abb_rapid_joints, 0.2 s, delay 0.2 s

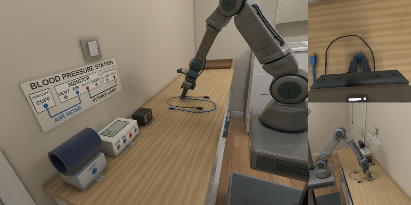R joints 11 27 -16 119 59 19 -74, 549 -185 820, 42 -2 -91, -6 -100 -1, 14. Torso joints 418. Base. Camera 218 729 1210, 48 -79 -39, -87 -47 -14
MoveAbsJ [11.0,27.5,-16.3,119.1,58.7,19.2,-74.4], vmax, fine, tool0;
g_MoveTo 13.9;
Set_torso [418.1];
Set_base [0.0,0.0,0.0];

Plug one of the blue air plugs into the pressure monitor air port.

MoveAbsJ [-3.0,16.4,-21.7,130.4,49.9,15.2,-60.3], vmax, fine, tool0;
g_MoveTo 0.0;
